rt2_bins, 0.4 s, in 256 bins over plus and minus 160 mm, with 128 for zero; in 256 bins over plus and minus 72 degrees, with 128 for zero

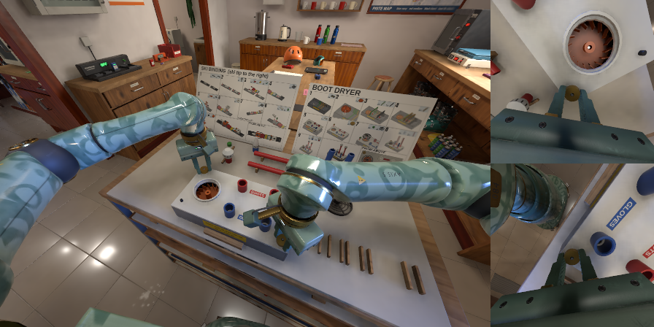R 324 -48 94, -2 1 -100, 80 59 -1, 25. L 513 220 96, 0 -2 -100, -55 84 -1, 25. Base. Camera 156 14 494, 71 12 -70, 17 -98 0

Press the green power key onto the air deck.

0 128 128 128 128 128 128 173 128 129 128 128 128 128 162 128 128 128
